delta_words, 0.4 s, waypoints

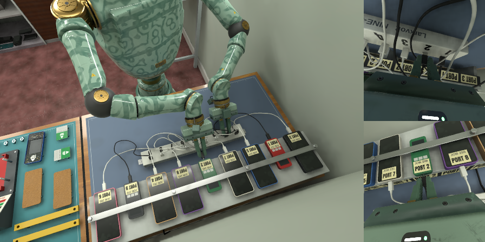R 70 704 236, 21 71 -67, -95 0 -30, 11. L 190 769 356, 21 71 -67, 95 0 30, 15. Base. Camera 832, -1 88 47, 100 1 0

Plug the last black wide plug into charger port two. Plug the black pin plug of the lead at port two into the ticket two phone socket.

R right 3 down 1 near 8 tipnear 1 tipright 1 close 11 L down 9 near 1 tipaway 1 close 15 B500500500
